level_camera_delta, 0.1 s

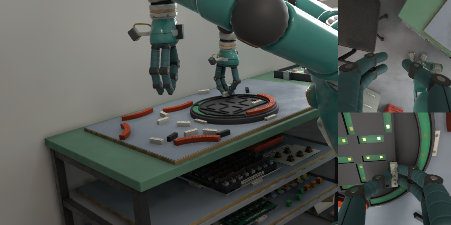R 173 391 1601, -5 100 4, -63 -6 77, 6, tips 0 -12 145, 12 11 147, -12 11 147. L -22 223 1002, -2 100 -5, 34 5 94, 24, tips 0 21 145, 12 -20 146, -12 -20 146. Base. Camera 463, -2 27 96, 100 9 0

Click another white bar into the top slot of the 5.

R501502500500500500494t500516493i500487494m500487494 L500500500500500500499t500500500i500500500m500500500 B500500500
